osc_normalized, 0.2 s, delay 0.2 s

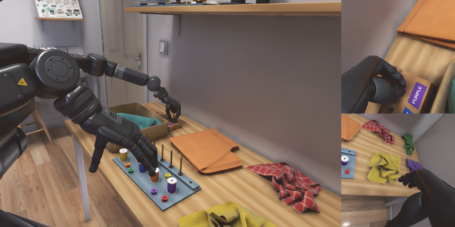R 421 -327 270, 0 0 -100, 100 0 0, 96, tips 15 -12 123, 21 106 124, 4 106 125, -13 107 122, -28 104 102. L 641 402 45, 0 0 -100, -99 13 0, 0, tips 15 -40 124, 24 -52 125, 6 -51 125, -10 -40 64, -21 -39 58. Base. Camera 456 -741 559, 14 91 -38, 99 -14 3

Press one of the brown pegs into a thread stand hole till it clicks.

[-0.002, 0.001, 0.001, 0.000, 0.000, 0.000, -1.00, 0.000, 0.000, 0.000, 0.000, 0.000, 0.000, 0.000, 0.000, 0.000, 0.000, 0.000, 0.000, 0.000, 0.000, 0.000, -0.004, -0.015, 0.236, 0.000, 0.000, 0.000, 0.51, 0.000, 0.007, -0.003, -0.005, -0.011, -0.004, 0.000, -0.006, -0.003, 0.000, 0.000, 0.000, 0.000, 0.000, 0.000, 0.000, 0.000, 0.000]
